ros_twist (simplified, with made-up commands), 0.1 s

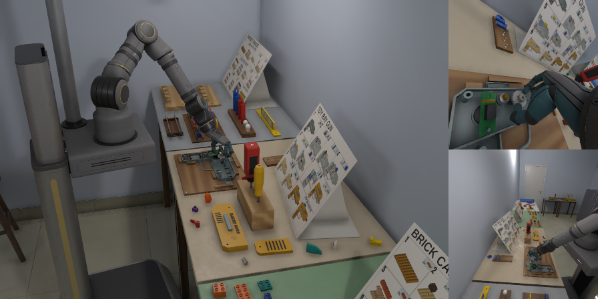R 440 -25 42, 1 2 -100, 58 -82 -2, 16, tips 15 19 91, 15 57 92, 5 38 53. Base. Camera -127 -1506 901, 32 83 -46, 93 -37 -1

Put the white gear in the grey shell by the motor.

twist: {linear: {x: 0.000, y: -0.002, z: -0.018}, angular: {x: 0.00, y: 0.00, z: 0.00}}
gripper: {position: 0.000}
thumb: {thumb_x: 0.000, thumb_y: 0.000, thumb_z: 0.000}
index: {index_x: 0.000, index_y: 0.000, index_z: 0.000}
middle: {middle_x: 0.000, middle_y: 0.000, middle_z: 0.000}
cmd_vel: {linear: {x: 0.000, y: 0.000}, angular: {z: 0.00}}
